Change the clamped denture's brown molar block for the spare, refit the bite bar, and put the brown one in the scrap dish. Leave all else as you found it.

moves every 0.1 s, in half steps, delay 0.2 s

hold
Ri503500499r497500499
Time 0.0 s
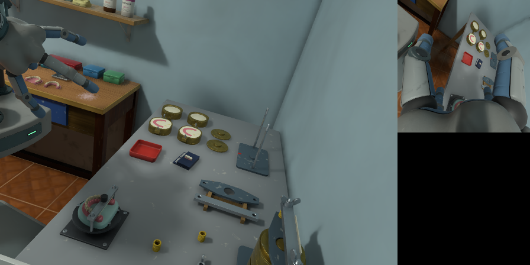C527 R433560403537562569590495456160t500407658i593500658m500593658r407500658e355506378

Ri511500495r489500495
Ri518500490r482500490
Ri521500487r479500487
hold
Ri512500491r488500491
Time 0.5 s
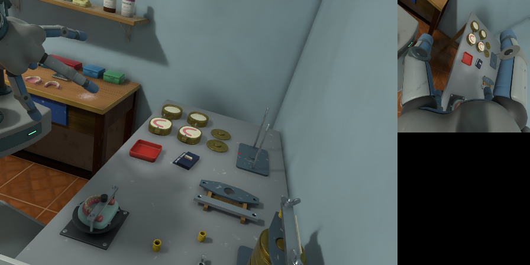C527 R433560403537562569590495456160t500407658i606500651m500593658r394500651e355506378

Ri509500493r491500493
Ri507500494r493500494
Rt500501500m500499500
R504504496499504501500t500512500m500488500
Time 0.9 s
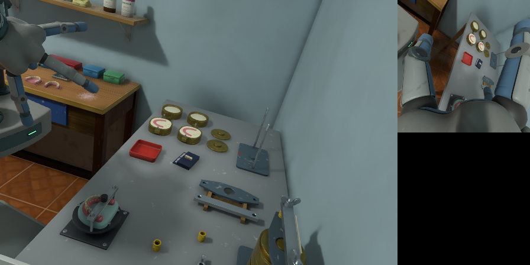C527 R433560403537562569590495456160t500407658i620500641m500593658r380500641e355506378

R509508489500510503500
R518514481500518506500t500511499m500489499
R525522471497528508500t500511499m500490499
R531526469495532510500t500512500m500489500
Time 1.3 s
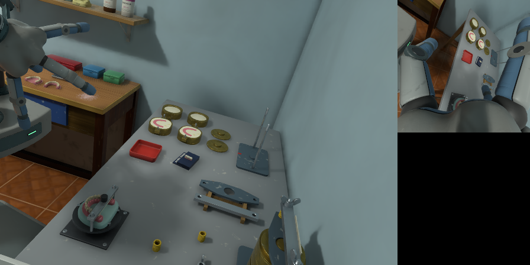C527 R435562401540563567587497451145t500418658i624500638m500582658r376500638e355506378

R531526466495534510500t500512500m500488500
R532528464495534510500t500513500m500488500
R531528466495534513500t500512500m500488500
R532526467495534513500t500512500m500488500
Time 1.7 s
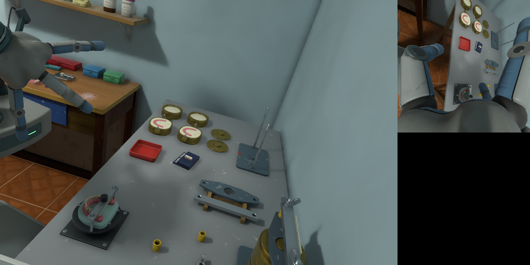C527 R442567394549567555574501432117t500433657i624500638m500569658r376500638e353505380

R534526466495534510500t500512500m500488500
R532526464494534508500t500512500m500488500
R531526466495534510500t500512500m500488500
R534526466495534510500t500512500m500488500
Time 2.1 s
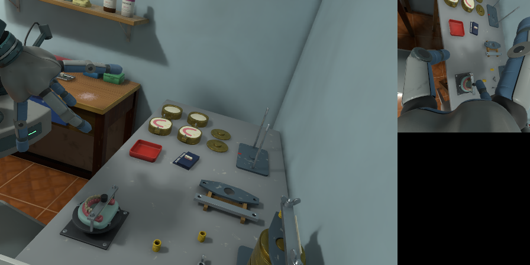C527 R448573387555573542557504418091t500447657i624500638m500557658r376500638e353505381

R534526466495534510500t500512500m500488500
R534526466495534510500t500512500m500487500
R534528466495534510500t500512500m500487500
R537530466495532510500t500512500m500487500
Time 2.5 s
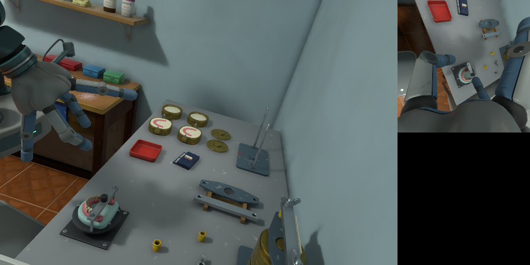C527 R457579378557579524532505405057t500464658i624500638m500541658r376500638e355505381

R540532463495530510500t500505500m500487500
R541534462495530510500t500505500m500492500
R540534463495532510500m500494500
R534532469495532510500t500504499i499500501m500495498r501500501
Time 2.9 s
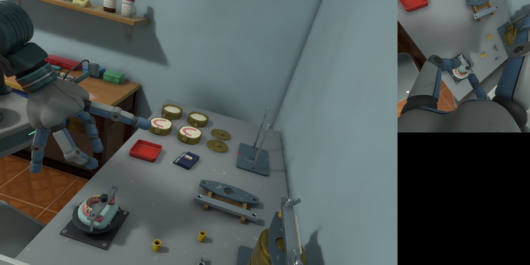C527 R465586370555583508509504400030t500476658i624500638m500525658r376500638e363505380

R526528476495532510500t500509496i496500504m500487494r504500504
R517526487495526507500t500501500i500500501m500499500r500500501
R509526495496514504500i501500499r499500499
R503520497499506501500t500496502
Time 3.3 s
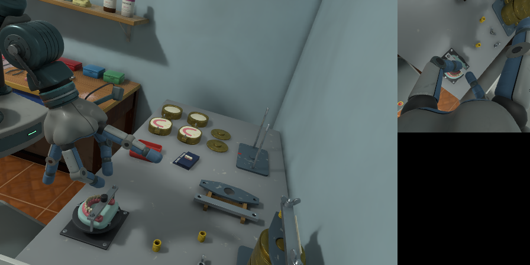C527 R471593363549587494485501401013t500483655i622500640m500516655r378500640e374506379

hold
R500502500500500500500
hold
R500500500
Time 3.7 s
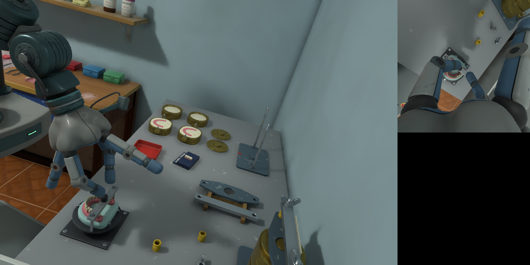C527 R472596363547588491481500402021t500480657i624500638m500520657r376500638e377507379

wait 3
R500504500
R500510500
R501520501
R501528501500502500500
R501530501
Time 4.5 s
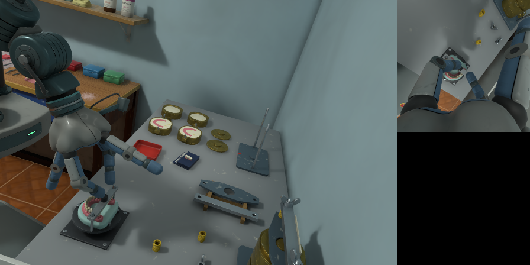C527 R472597363547588491481500402021t500480657i624500638m500520657r376500638e378507379

R500526500
R499514499
R499504499
hold
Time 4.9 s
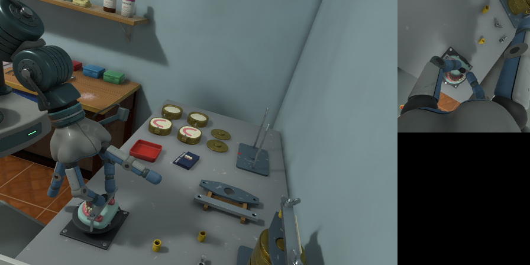C527 R472603363547588490480500402021t500480657i624500638m500520657r376500638e381508379

Rt500505500m500495500
hold
Rt500505500m500495500
Rt500505500m500495500
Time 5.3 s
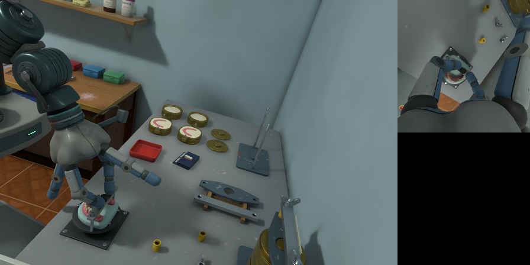C527 R472604363547588490480500402020t500481657i624500638m500520657r376500638e381508379

Rt500505500m500495500
Rt500502499m500497499
Rt500502498i498500502m500496497r502500502
Ri496500503r504500503
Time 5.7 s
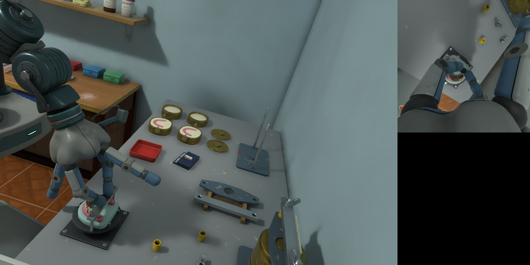C527 R472603363547588490480500402010t500486658i624500638m500515658r376500638e381508379

Ri496500504r504500504
Ri496500504r504500504
Ri494500504r506500504
Ri497500502r503500502
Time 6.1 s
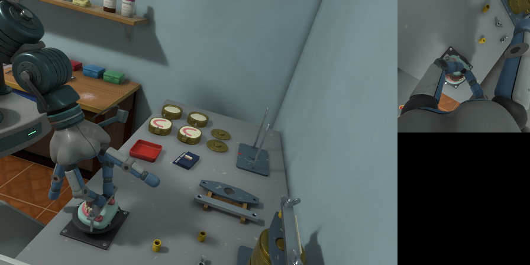C527 R472604363547588490480500402010t500486657i621500641m500515657r379500641e381508379

Ri498500502r502500502
Ri497500502r503500502
hold
hold
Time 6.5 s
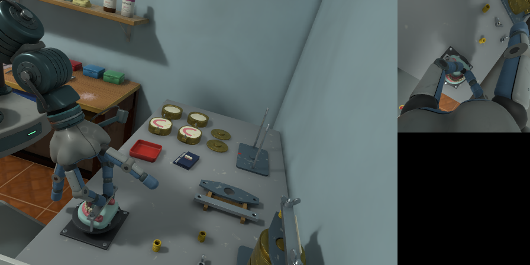C527 R472604363547588490480500402010t500486657i616500644m500515657r384500644e381508379

hold
hold
hold
hold
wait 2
